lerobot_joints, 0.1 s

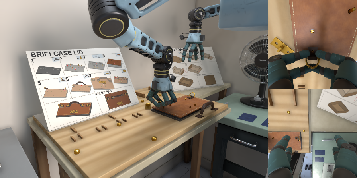R joints 98 66 -110 123 -94 77 -34, 394 -240 219, 0 1 -100, 1 -100 -1, 112, tips 19 -66 131, 19 66 131, -19 66 131, -19 -66 131. L joints 61 37 -105 112 -125 70 -96, 327 100 42, 0 -1 -100, -100 0 0, 11, tips 19 14 108, 19 -13 109, -19 -5 107, -19 4 107. Torso joints 830. Base. Camera -135 660 314, 72 -64 -26, -67 -75 -1
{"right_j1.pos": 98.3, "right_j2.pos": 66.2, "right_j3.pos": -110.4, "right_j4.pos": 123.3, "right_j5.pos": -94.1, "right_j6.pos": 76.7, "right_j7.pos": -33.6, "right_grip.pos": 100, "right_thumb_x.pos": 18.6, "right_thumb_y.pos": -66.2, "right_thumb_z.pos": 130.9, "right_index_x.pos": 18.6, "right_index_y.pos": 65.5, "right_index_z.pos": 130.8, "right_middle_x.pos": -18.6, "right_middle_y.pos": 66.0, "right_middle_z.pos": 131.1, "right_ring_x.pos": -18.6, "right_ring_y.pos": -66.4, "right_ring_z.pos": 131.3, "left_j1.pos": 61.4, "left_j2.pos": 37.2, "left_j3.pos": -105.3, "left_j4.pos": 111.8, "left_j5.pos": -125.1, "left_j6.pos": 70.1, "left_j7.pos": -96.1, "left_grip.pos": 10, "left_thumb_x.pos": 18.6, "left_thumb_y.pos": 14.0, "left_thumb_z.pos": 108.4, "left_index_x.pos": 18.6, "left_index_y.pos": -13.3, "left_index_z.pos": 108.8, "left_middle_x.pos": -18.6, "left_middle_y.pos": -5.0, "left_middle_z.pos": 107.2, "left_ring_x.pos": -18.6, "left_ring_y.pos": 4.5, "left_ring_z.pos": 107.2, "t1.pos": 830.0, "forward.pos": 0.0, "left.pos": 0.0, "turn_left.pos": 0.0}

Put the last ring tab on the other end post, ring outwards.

{"right_j1.pos": 98.3, "right_j2.pos": 66.2, "right_j3.pos": -110.4, "right_j4.pos": 123.3, "right_j5.pos": -94.1, "right_j6.pos": 76.7, "right_j7.pos": -33.6, "right_grip.pos": 100, "right_thumb_x.pos": 18.6, "right_thumb_y.pos": -66.7, "right_thumb_z.pos": 131.2, "right_index_x.pos": 18.6, "right_index_y.pos": 65.6, "right_index_z.pos": 130.8, "right_middle_x.pos": -18.6, "right_middle_y.pos": 66.3, "right_middle_z.pos": 130.7, "right_ring_x.pos": -18.6, "right_ring_y.pos": -66.9, "right_ring_z.pos": 131.0, "left_j1.pos": 61.2, "left_j2.pos": 37.0, "left_j3.pos": -105.5, "left_j4.pos": 111.1, "left_j5.pos": -125.1, "left_j6.pos": 69.7, "left_j7.pos": -96.7, "left_grip.pos": 0, "left_thumb_x.pos": 18.6, "left_thumb_y.pos": 1.0, "left_thumb_z.pos": 98.4, "left_index_x.pos": 18.6, "left_index_y.pos": 6.6, "left_index_z.pos": 90.8, "left_middle_x.pos": -18.6, "left_middle_y.pos": 10.4, "left_middle_z.pos": 92.7, "left_ring_x.pos": -18.6, "left_ring_y.pos": -10.9, "left_ring_z.pos": 92.7, "t1.pos": 830.0, "forward.pos": 0.0, "left.pos": 0.0, "turn_left.pos": 0.0}
